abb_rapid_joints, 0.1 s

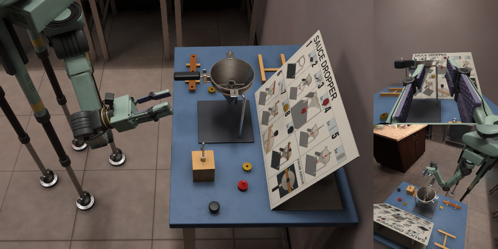R joints 39 19 7 133 87 -69 152, 669 -125 1073, 81 50 32, 53 -85 -3, 40. Torso joints 604. Base. Camera 1066 -688 1859, -31 53 -79, 88 48 -3
MoveAbsJ [39.1,18.6,6.7,133.5,86.9,-69.2,151.9], vmax, fine, tool0;
g_MoveTo 39.8;
Set_torso [604.1];
Set_base [0.0,0.0,0.0];

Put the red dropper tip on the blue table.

MoveAbsJ [45.6,35.2,2.1,120.9,81.7,-85.4,160.3], vmax, fine, tool0;
Set_base [-0.1,0.0,0.0];
